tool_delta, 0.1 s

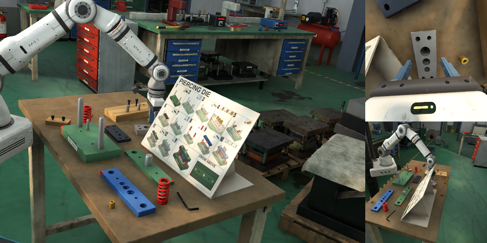R -50 611 1481, 0 100 -1, -30 0 95, 74. Base. Camera 652, 4 37 93, 99 -11 0

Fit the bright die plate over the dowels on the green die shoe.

R500500516 B500500500
